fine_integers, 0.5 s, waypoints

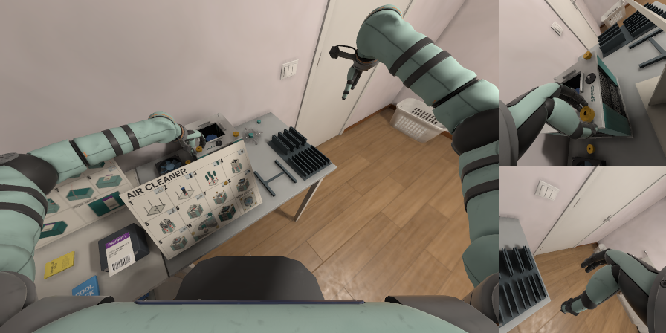R 619 -322 407, -4 0 -100, 84 -54 -3, 69, tips 12 -2 104, 18 80 105, 3 80 105. L 559 208 190, -1 1 -100, -90 44 1, 34, tips 13 -16 104, 18 -62 105, 3 -63 105. Base. Head 0 52. Camera 78 0 705, 61 0 -79, 0 -100 0
61935,-32165,40682,-27429,-14947,474,6855,1211,-152,10404,1793,7970,10530,327,7956,10530,55947,20819,19046,16518,-26616,-187,3393,1259,-1590,10434,1807,-6228,10520,337,-6258,10516,0,0,0,-7,8994

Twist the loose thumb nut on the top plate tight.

61991,-32196,40653,-27415,-14937,499,6862,1220,-201,10423,1796,8038,10531,326,8021,10527,55999,20769,19071,27195,-15621,-60,3417,1243,-1583,10433,1808,-6233,10518,340,-6210,10510,1,-2,1,-12,8975
